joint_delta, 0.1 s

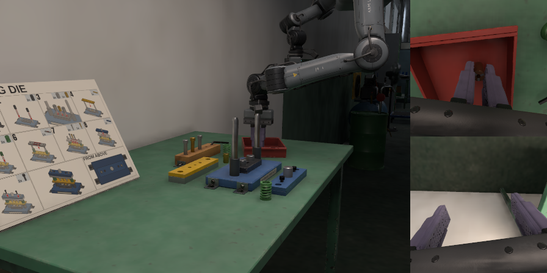R joints 48 73 -84 133 -72 -32 145, 245 -306 1067, 0 0 -100, 0 100 0, 94. L joints -13 7 1 94 -36 -78 -58, 329 250 884, 0 1 -100, 100 -7 0, 17. Torso joints 677. Base. Camera 139 1605 1160, 27 -95 -18, -96 -27 0

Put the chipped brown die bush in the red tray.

R500500500499501500499500 L502501499495500503501514 B500500500
